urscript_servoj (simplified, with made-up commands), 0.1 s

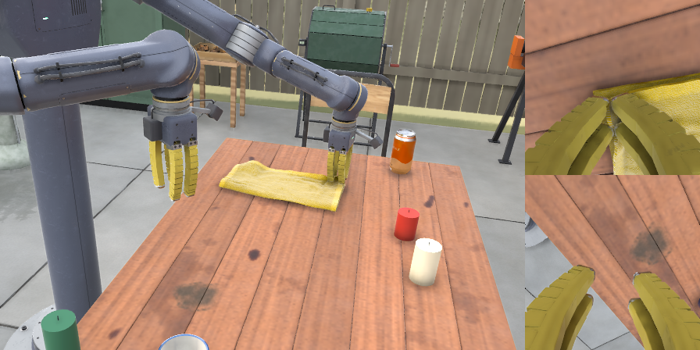R joints 67 41 -72 98 -146 117 -50, 599 -250 931, -1 0 -100, 90 -44 -1, 36. L joints 60 19 -61 41 86 -98 53, 749 285 765, 0 4 -100, 10 -99 -4, 1. Camera 1113 -926 1370, -40 81 -44, 89 46 4
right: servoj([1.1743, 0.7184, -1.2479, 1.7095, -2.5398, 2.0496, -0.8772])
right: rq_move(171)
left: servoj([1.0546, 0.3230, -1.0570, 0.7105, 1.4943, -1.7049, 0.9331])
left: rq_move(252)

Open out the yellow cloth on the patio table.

right: rq_move(174)
left: servoj([1.0670, 0.3455, -1.0482, 0.7725, 1.5255, -1.7686, 0.9871])
left: rq_move(253)
